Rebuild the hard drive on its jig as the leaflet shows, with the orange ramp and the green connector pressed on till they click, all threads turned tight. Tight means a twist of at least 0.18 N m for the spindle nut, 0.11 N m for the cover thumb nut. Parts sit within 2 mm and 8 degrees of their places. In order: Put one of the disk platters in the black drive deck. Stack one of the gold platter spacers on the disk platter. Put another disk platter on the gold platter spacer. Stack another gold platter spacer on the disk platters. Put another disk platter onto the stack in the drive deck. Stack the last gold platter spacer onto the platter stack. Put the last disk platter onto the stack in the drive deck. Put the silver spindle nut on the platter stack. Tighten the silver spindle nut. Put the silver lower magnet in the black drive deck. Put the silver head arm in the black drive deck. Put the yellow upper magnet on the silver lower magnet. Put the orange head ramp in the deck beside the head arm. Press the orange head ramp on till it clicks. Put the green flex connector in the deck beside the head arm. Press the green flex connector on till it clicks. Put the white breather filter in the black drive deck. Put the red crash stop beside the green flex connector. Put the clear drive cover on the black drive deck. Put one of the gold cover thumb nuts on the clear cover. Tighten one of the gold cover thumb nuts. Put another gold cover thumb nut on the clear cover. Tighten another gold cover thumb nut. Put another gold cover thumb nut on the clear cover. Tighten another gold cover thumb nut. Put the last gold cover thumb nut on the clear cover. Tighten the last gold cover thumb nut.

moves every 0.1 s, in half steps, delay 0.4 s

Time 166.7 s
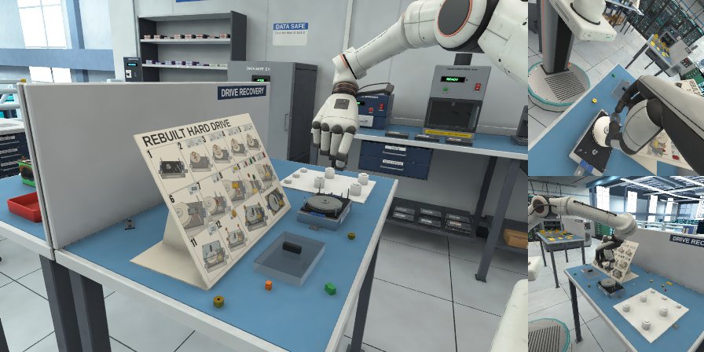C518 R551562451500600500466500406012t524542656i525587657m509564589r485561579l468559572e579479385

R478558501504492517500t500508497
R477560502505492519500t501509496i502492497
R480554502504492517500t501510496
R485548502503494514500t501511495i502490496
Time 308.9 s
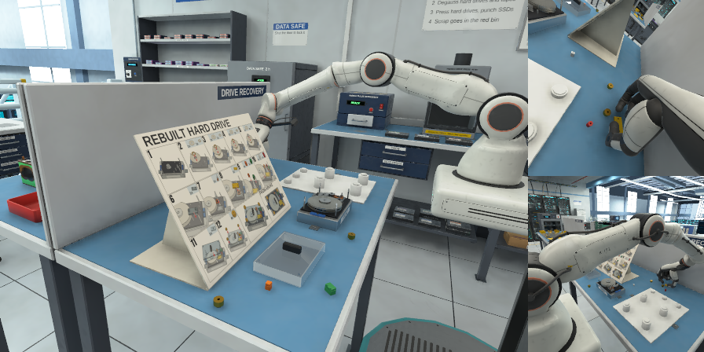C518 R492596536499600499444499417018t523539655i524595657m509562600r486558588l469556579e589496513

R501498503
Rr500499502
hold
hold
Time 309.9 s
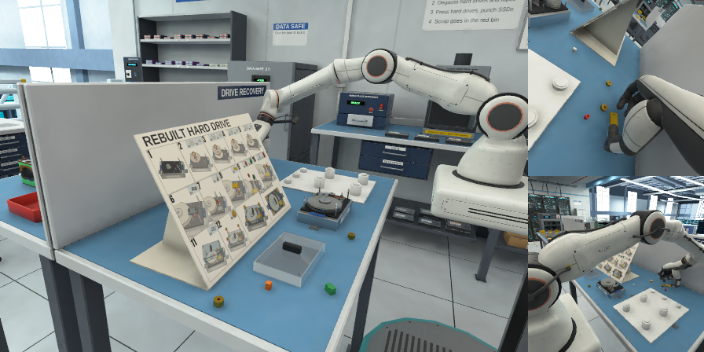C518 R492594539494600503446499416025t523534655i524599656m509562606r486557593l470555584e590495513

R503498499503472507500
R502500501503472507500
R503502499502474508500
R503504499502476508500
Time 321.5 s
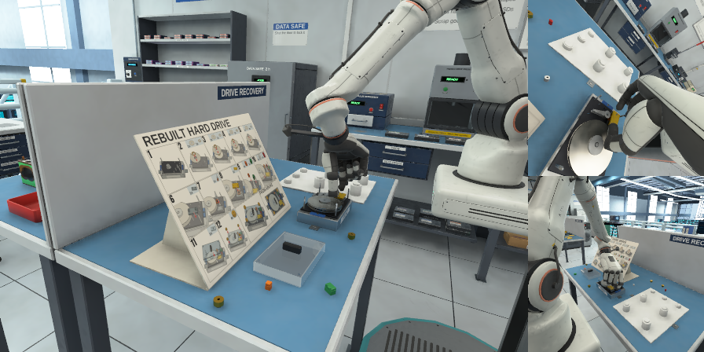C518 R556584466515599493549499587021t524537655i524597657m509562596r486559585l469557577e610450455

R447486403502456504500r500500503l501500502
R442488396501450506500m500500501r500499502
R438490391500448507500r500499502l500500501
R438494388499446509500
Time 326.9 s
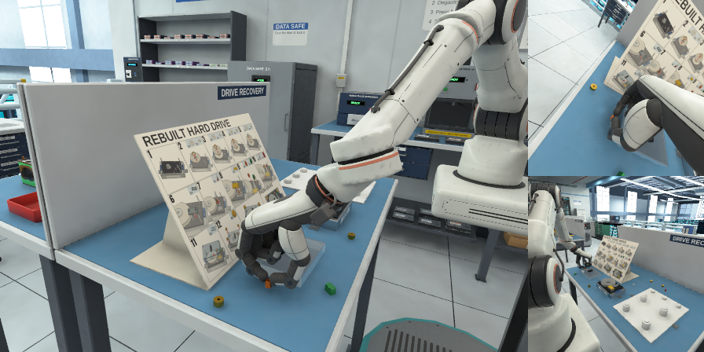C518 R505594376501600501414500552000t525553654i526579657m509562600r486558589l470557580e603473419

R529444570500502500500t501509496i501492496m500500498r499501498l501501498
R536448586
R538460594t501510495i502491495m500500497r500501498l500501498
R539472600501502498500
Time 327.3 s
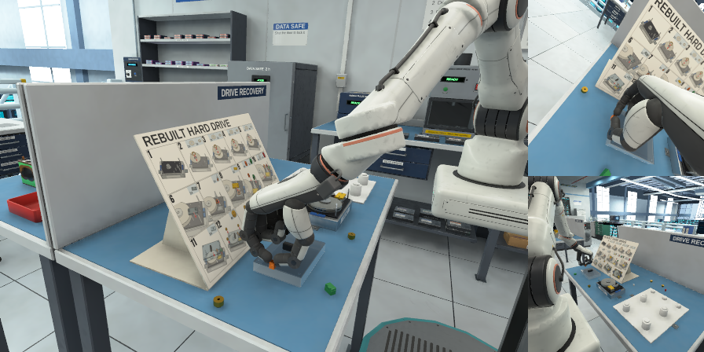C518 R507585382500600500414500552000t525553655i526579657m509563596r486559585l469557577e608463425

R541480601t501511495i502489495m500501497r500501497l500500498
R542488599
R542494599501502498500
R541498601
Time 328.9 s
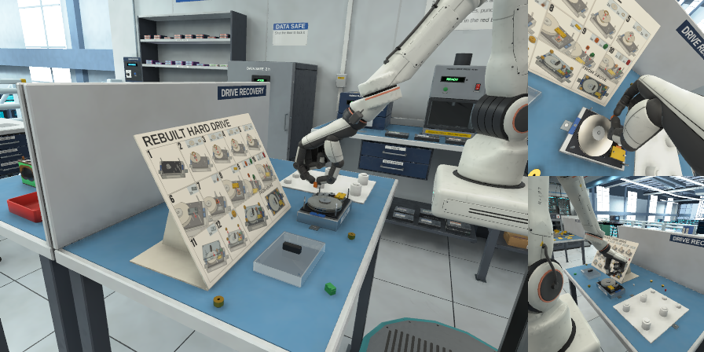C518 R538576463501600499416502555000t524553655i526578657m509564590r485561580l469560573e639437462

hold
hold
hold
hold
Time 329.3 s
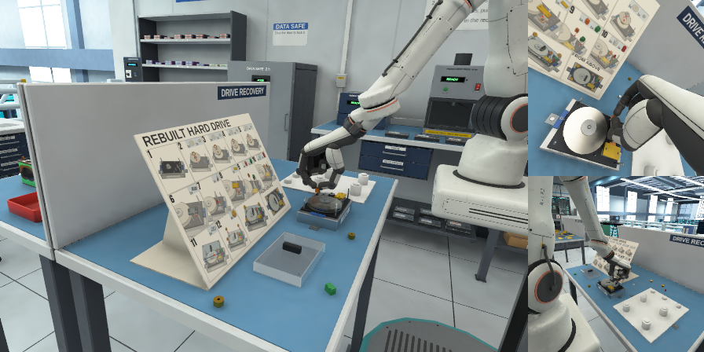C518 R541584469501600499417501555000t524553655i526578657m509564590r485561580l469560573e635438463

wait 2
R499500502501492503500
R497502501500486504500
R500502500498490503500
R502500501499496502500
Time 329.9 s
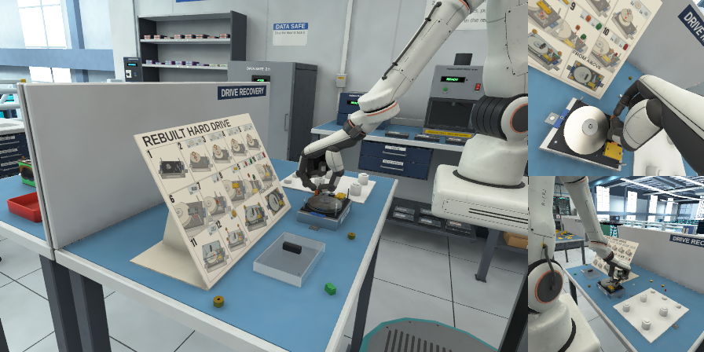C518 R541584469501600500417501555000t524553655i526578657m509564590r485561580l469560573e634438462

R502502501
R502504501
R502506501
R502506501
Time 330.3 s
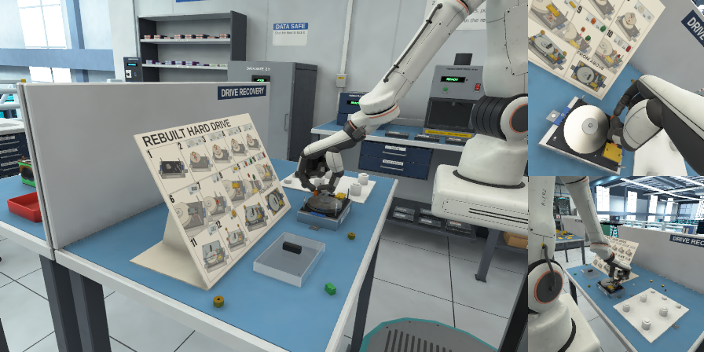C518 R540585469499600500413500550000t524553655i526578657m509564590r485561580l469560573e634438463

hold
hold
hold
hold
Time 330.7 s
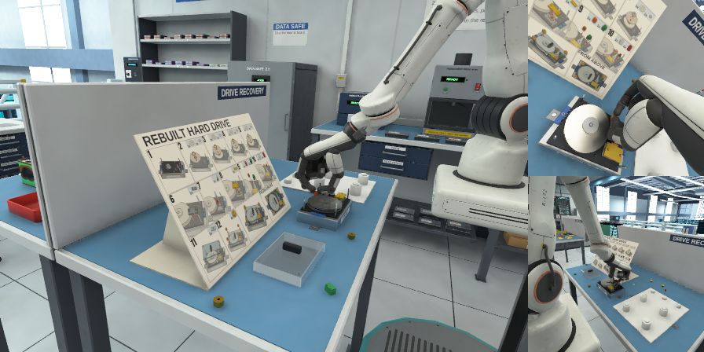C518 R540586469499600500413499549000t524553655i526578657m509564590r485561580l469560573e632438463

hold
Rt501506497i501494497l500500499
Rt501500500i500499500l500500501
Rt500499500i500501500l500500501
R499500502t500498500i500502500l501500500
Rt500497500i500503500l501500500
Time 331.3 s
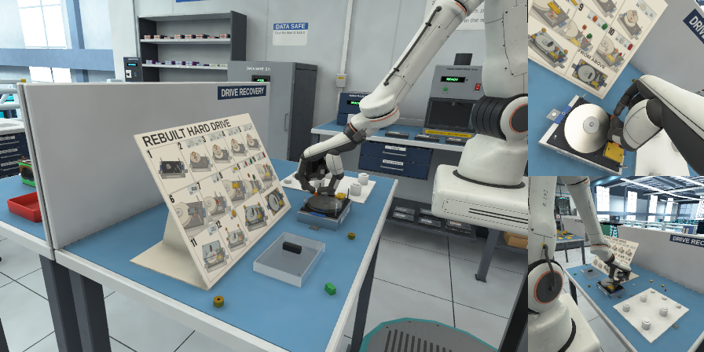C518 R540587469499600500413499549000t524553655i526578657m509564590r485561580l469560573e632438463

R502498501t500496500i499505500m500499505r500498503l501498503
hold
Rt500499500m500499508r501497505l500499504
Rt500501500m500499507r501496505l500500505
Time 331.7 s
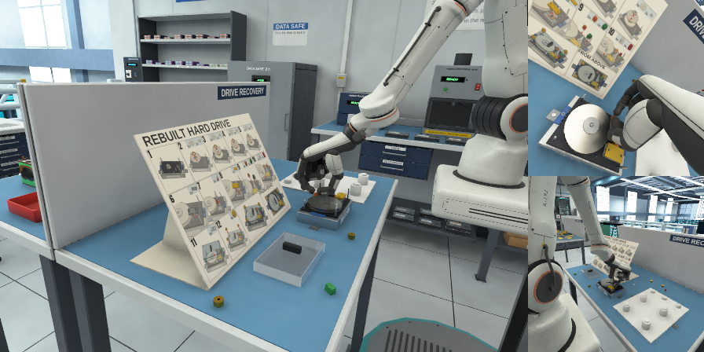C518 R540587469499600500413499549000t524552655i526580657m509564590r485561580l468560573e632438463

Ri500500499m499499507r501496505l501500505
Rm499499505r500498504l501500504
Rm500500503r500500503
R501494503i500499500m500500503r500500502l500500502
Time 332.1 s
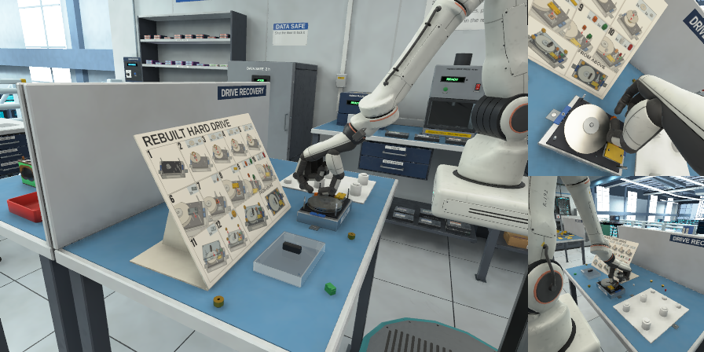C518 R540587469499600500413499549003t524549655i525584657m509562597r486558585l468558577e632438463

R501488503m500501503r500501502l500499502
R495486504502500501500r500501502
R488490509504500505500r500501502
R486494508506500506500r500501502l501499501
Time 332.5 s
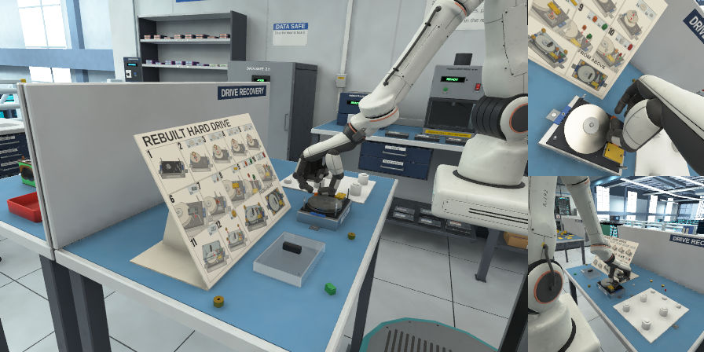C518 R540587469499600500413499549002t524550655i525585657m509561603r486555590l469558581e632438463

hold
Rl501499501
hold
hold
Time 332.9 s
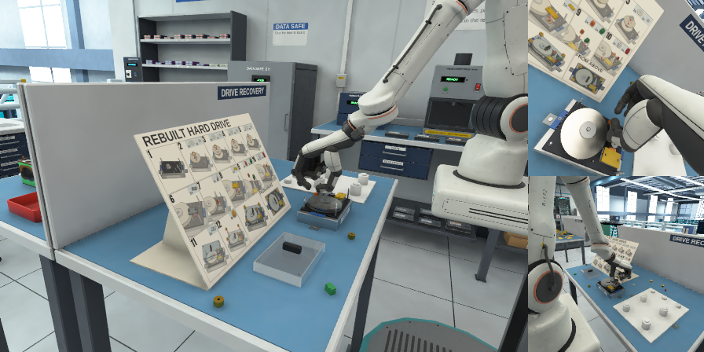C518 R538584470497600502413497549002t524550655i525584657m509562605r486556592l469557583e633438463

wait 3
R501504503
R502510504
R502510504
R502508501
R502508501
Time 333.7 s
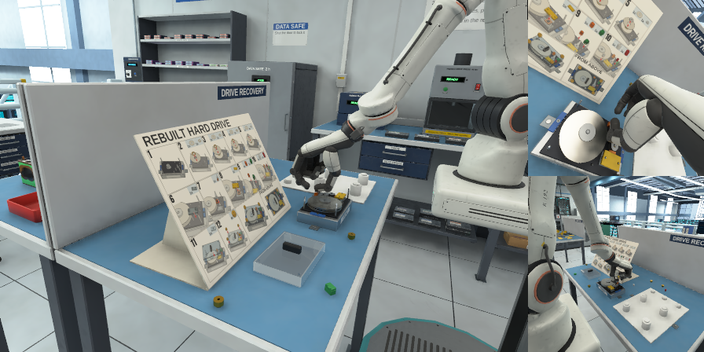C518 R537584470496600503413495549002t524550655i525584657m509562605r486557593l470556584e632438463

R502512501
R501516503
R501520503
R501522503
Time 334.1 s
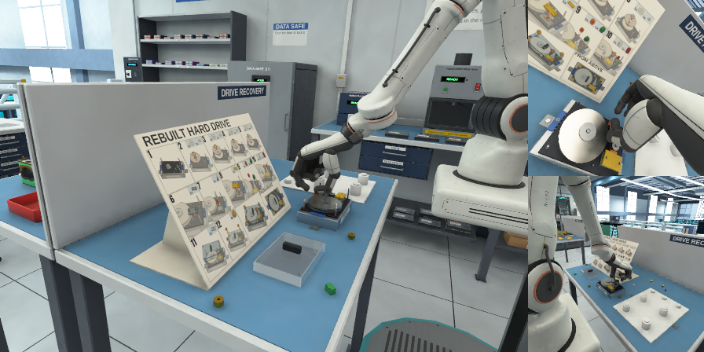C518 R537586470496600502413496549001t524550654i525584657m509562605r486557593l470556584e630439463

R501526503t501499504
hold
R500524504
Rt501498507
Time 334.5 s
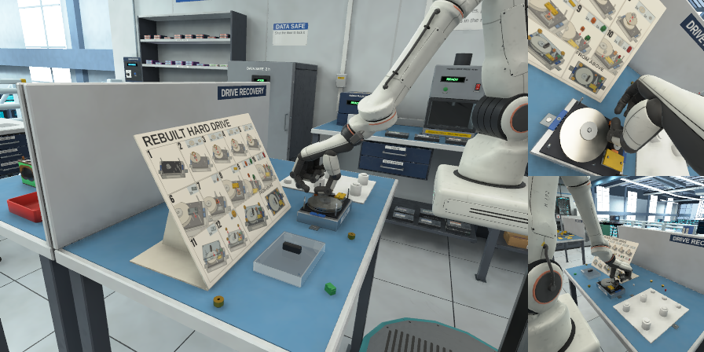C518 R537587470496600502413496549001t524551651i525584657m509562605r486557593l470556584e629439463

Rt502498507
Rt502497508
Rt502497508
Rt502497509
Rt502496509
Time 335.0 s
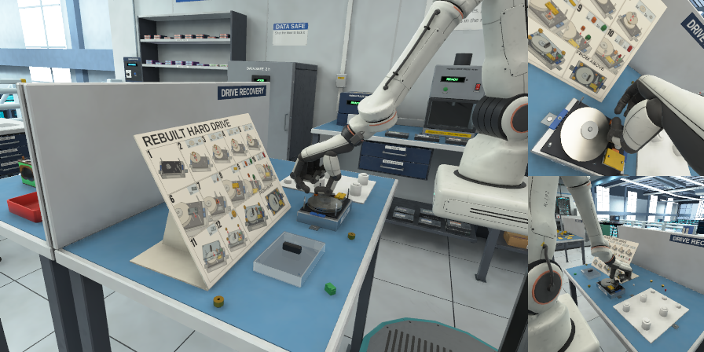C518 R537587470496600502413496549001t524551650i525584657m509562605r486557593l470556584e629439463

Rt501495506i500499499
R500520504t501499502i501496498m500500498r499501499l500500499
R500512504t501504499i501492496m500500495r500500496l501500496
R501502503t502507498i502490495r500500496
R499494502t500499503i499504502m500500503r500500502l500500502
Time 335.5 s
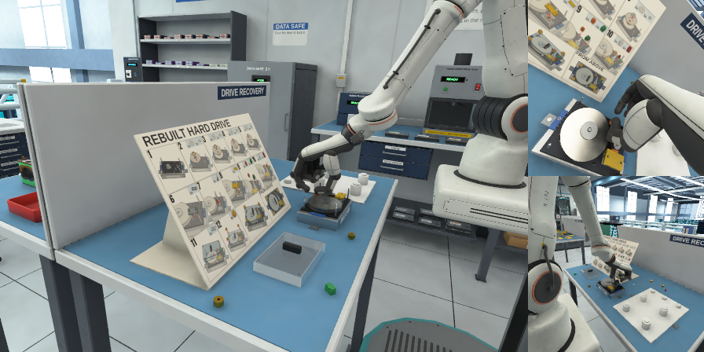C518 R537587470496600501413496549001t524551652i525584657m509562605r486557593l470556584e630439463

R499488502t499495504i499507503m499500503r500500503l500500503
R502486501m500500503
R510492499497504493500t500498501m499500502r500500501
R517498496492510486500m500500502
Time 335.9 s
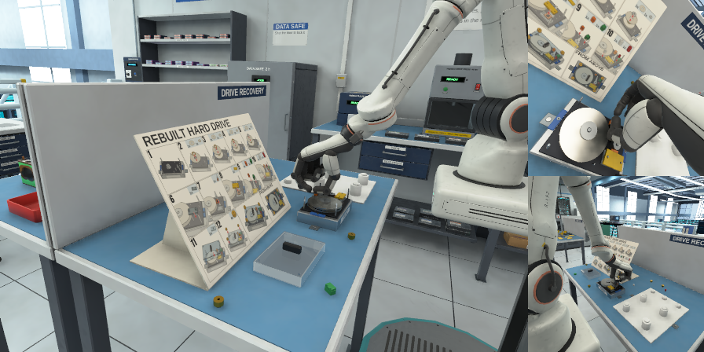C518 R537587471497600502413496549000t525555651i527577653m509561601r486557590l470556582e630439463

R517498492489512484500
R511502493493506489500
R504508498
R502510501498500499500
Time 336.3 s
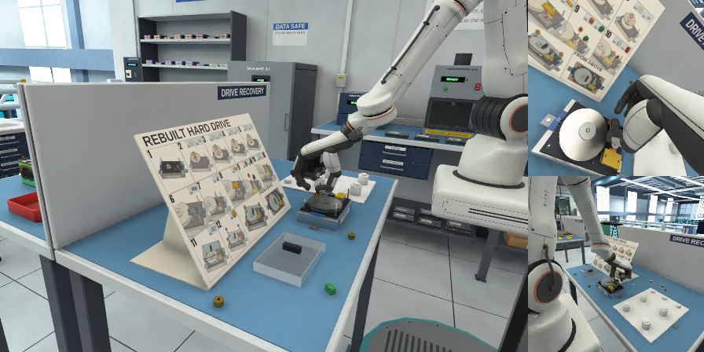C518 R538585470500600501414499552002t524549655i526584656m509561605r486557593l470556584e632439463

R502506501
hold
hold
hold
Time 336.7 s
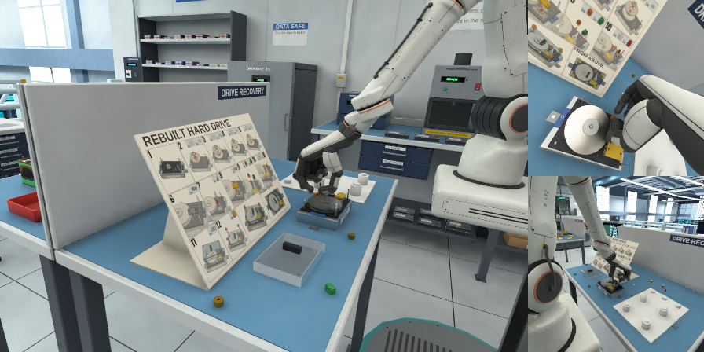C518 R540586469507600497417507555002t525549655i526584656m509561606r486557594l470556584e631439463

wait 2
Rt500505500i500495500
R502500501
Rt500505500i500495500
Rt500503500i501495500
Rt500499500i501495500
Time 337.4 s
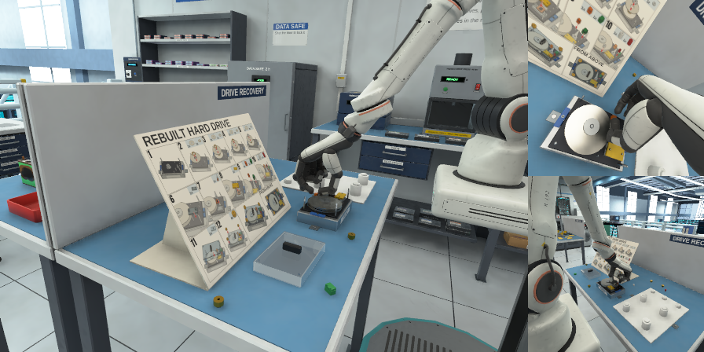C518 R540587469506600496417508555002t525549655i526584656m509561606r486557594l470556584e631439463

Rt500500499i500499499m500501500
Rt500503498i500497498m500501497r500501498l500500498
Rm500499495r500500496l501500496
Rt501504498i501496498m500500495r500500496
R502496501m500500495r500500496l501501496
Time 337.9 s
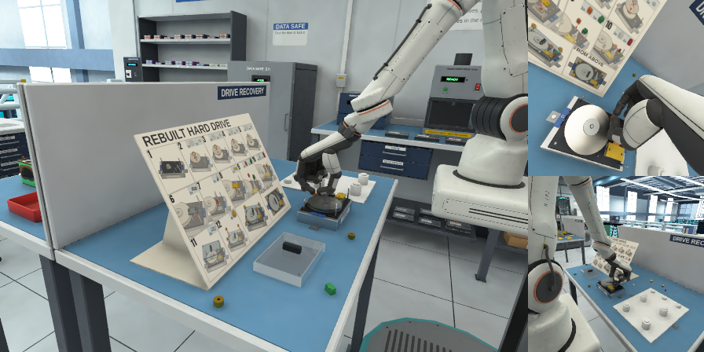C518 R540587469506600496417507555000t524553655i526579658m509561605r486557594l470556584e631439463

Rm500500495r500500496l501501496
R502494501m500500496r499500496
Rm500500496r499501496l500501497
Rm500500496r499501497l500501497
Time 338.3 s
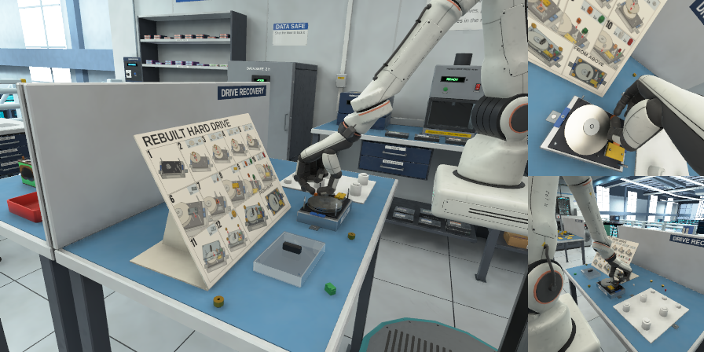C518 R540587469507600496417508555000t524554655i526579657m509562600r486557590l470556581e631439463

hold
Rm500501497r500502498l500501498
hold
hold
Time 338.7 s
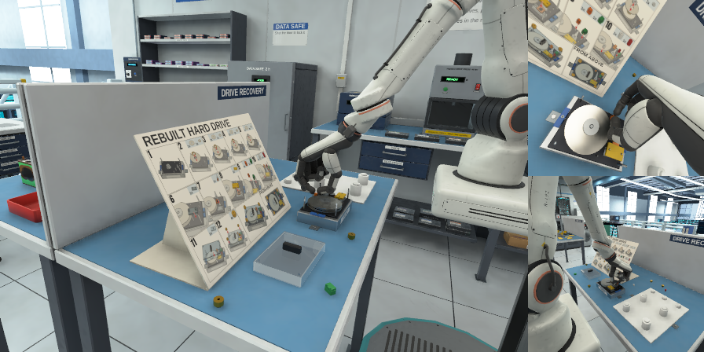C518 R540587469507600496417508555000t525554655i526579657m509562595r486557585l470557576e631439463

Rt500502499i500498499
Rt500501500i500499500m500499501r500499501l500500501
Rt500499500i500501500
Rt500498500i500502500
Rt500497500i500503500
Rt500494500i499507500m500500506r500499503l501498503
Rt500496500m500500509l501498504
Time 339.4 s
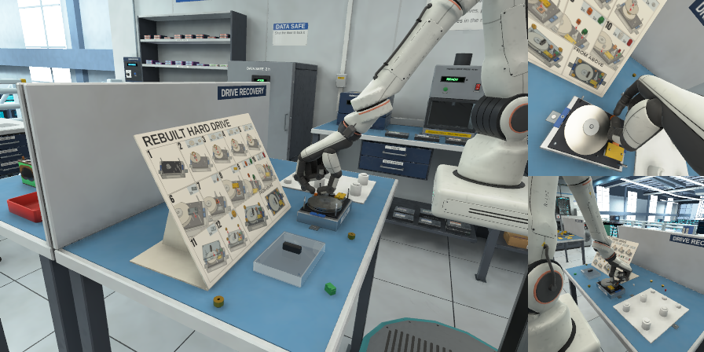C518 R540586469506600496417507555000t524553655i526579657m509562592r486558583l469559575e631439463

Rt500497500m500500509l500499503
Rm500500507r500500503l500500502
Ri500499499m500500503l500500502
Rm500500503r500500503l501500502
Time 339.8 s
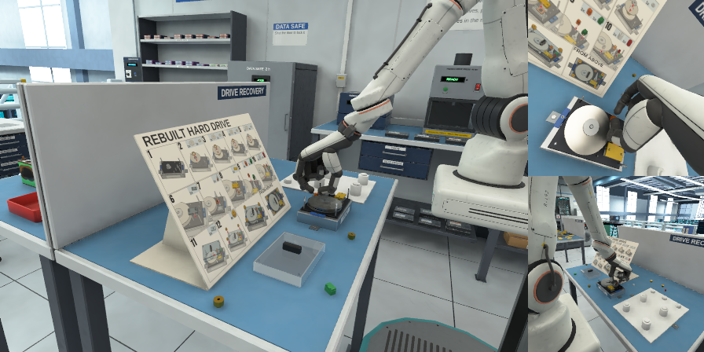C518 R540586469506600496417507555003t524549655i526584657m509562595r486558585l469557576e631439463

Rr500500503l501500502
R502492501r500500503l500500502
R502482501r500500503l500500502
R503470499r500500503l500500502
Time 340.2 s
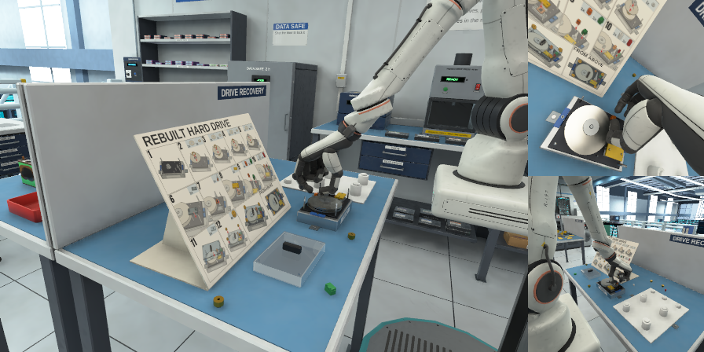C518 R540586469506600496417507555005t524547655i525586657m509561604r486557589l469557580e631439463

R503464495500504500500
R501464479500514500500l501499502
R497474456502528501500
R494482430502544501500
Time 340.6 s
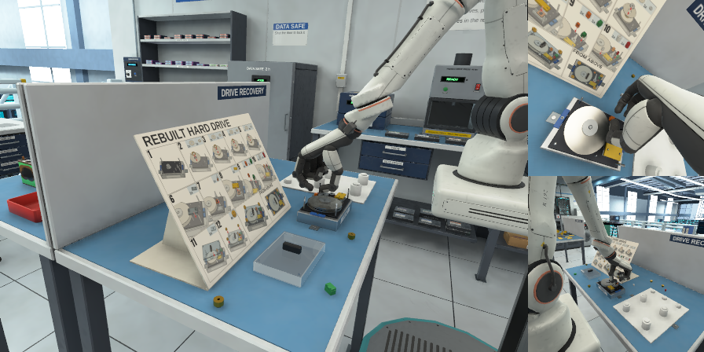C518 R540583469506600496417507555005t524547655i525586656m509561605r486557593l469557583e634438463

R495492410500556500500
R494500395500566500500
R494506388501570498500
R494512385501572498500
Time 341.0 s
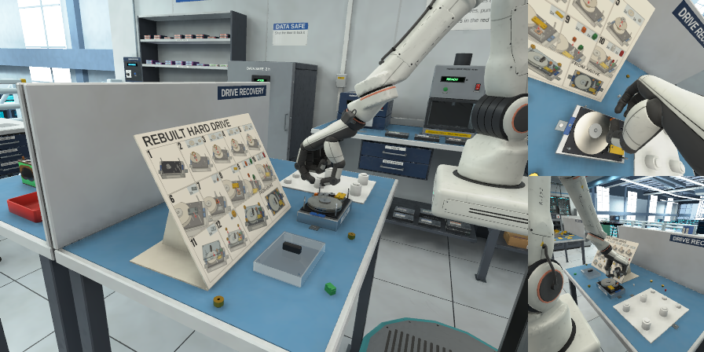C518 R540577462505600496426506567005t524547655i525586656m509561605r486557594l470556584e637437462

R493516383500574500500
R495520384498572499500
R494522388497572498500
R492524387497574498500
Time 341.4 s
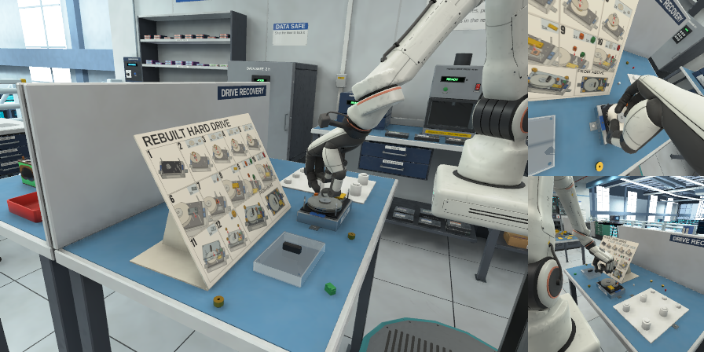C518 R538577440501600496468504594005t524547655i525586656m509561605r486557594l470556584e626442450

R491524386497574498500
R491524389498572499500
R490524390497570501500
R491526400496566500500
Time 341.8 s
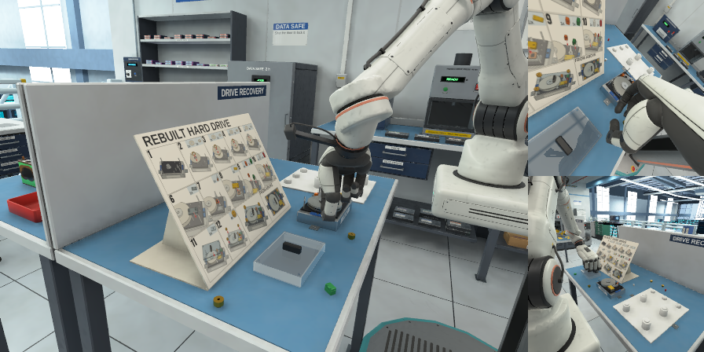C518 R537581414498600497523503597005t524547655i525586656m509561605r486557594l470556584e610456433

R490526409496562500500
R488526424496552500500
R488524443496542500500
R490518463497530501500
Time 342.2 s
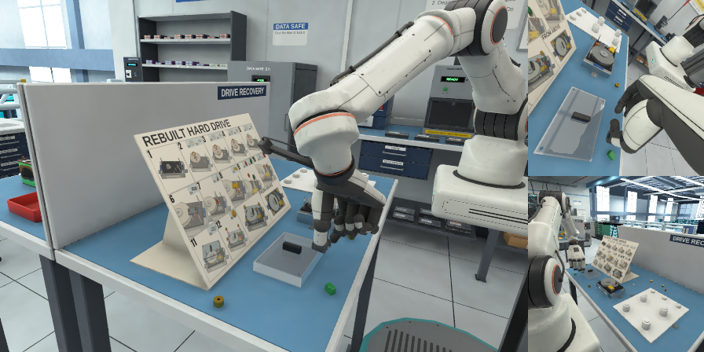C518 R535586390497600500569502572005t524547655i525586656m509561605r486557594l470556584e597478421

R494510482496516502500
hold
hold
hold
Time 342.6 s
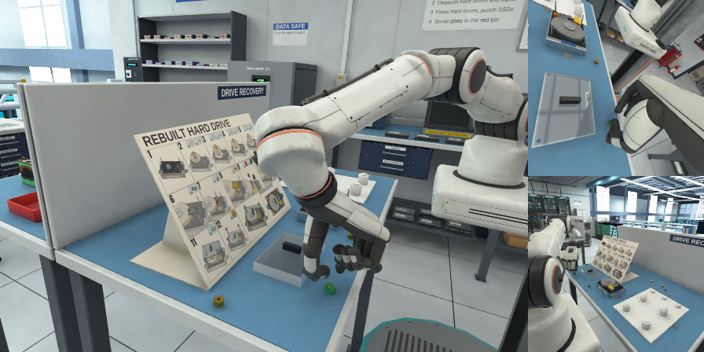C518 R533591375498600501591501542005t524547655i525586656m509561605r486557594l470556584e589501415

hold
hold
R503510502500502500500
R503520502500504500500
